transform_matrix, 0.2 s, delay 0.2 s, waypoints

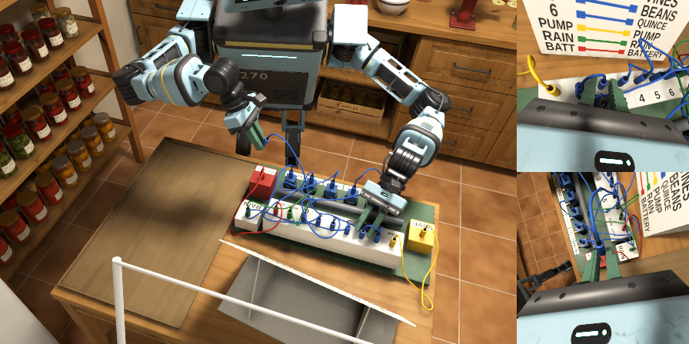R 513 1 264, 16 47 -87, 95 -32 0, 13. L 661 290 112, 63 -44 -64, -56 -83 1, 23. Base. Camera 1320 57 1023, -68 -5 -73, -8 100 1
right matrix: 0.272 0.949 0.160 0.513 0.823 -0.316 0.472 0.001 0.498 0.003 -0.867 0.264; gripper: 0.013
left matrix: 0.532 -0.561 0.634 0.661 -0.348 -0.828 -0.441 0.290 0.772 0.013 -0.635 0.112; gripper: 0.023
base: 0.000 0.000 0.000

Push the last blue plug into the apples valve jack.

right matrix: 0.260 0.952 0.159 0.513 0.831 -0.304 0.466 0.001 0.492 0.011 -0.871 0.264; gripper: 0.000
left matrix: 0.529 -0.560 0.637 0.634 -0.346 -0.828 -0.441 0.300 0.775 0.013 -0.632 0.161
